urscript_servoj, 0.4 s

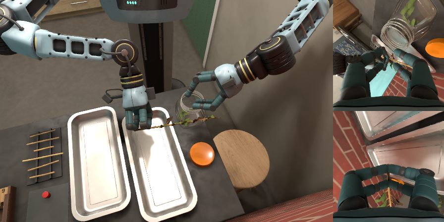R joints 88 31 -99 117 40 -74 -80, 515 -23 98, 67 13 -73, -74 11 -66, 0, tips 19 -6 108, 19 6 108, -19 6 108, -19 -6 108. L joints 95 70 -100 114 -47 51 76, 441 127 155, 5 -78 -63, 65 50 -57, 23, tips 19 19 131, 19 -20 131, -19 -19 131, -19 19 131. Torso joints 612. Base. Camera 771 31 635, -52 2 -86, 5 100 0
servoj([1.5312, 0.5332, -1.7290, 2.0404, 0.6935, -1.2984, -1.3994]) # right
rq_move(255) # right
set_thumb([0.019, -0.006, 0.108]) # right
set_index([0.019, 0.006, 0.108]) # right
set_middle([-0.019, 0.006, 0.108]) # right
set_ring([-0.019, -0.006, 0.108]) # right
servoj([1.6605, 1.2273, -1.7540, 1.9866, -0.8266, 0.8879, 1.3267]) # left
rq_move(203) # left
set_thumb([0.019, 0.019, 0.131]) # left
set_index([0.019, -0.020, 0.131]) # left
set_middle([-0.019, -0.019, 0.131]) # left
set_ring([-0.019, 0.019, 0.131]) # left
set_torso([0.612])
set_base([0.000, 0.000, 0.0000])

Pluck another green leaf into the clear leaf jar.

servoj([1.5316, 0.5332, -1.7287, 2.0401, 0.6945, -1.2984, -1.4001]) # right
set_thumb([0.019, 0.007, 0.097]) # right
set_index([0.019, -0.013, 0.085]) # right
set_middle([-0.019, -0.013, 0.088]) # right
set_ring([-0.019, 0.013, 0.087]) # right
servoj([1.7246, 1.1063, -1.6987, 1.6723, -0.7471, 1.1374, 0.9917]) # left
set_thumb([0.019, 0.020, 0.131]) # left
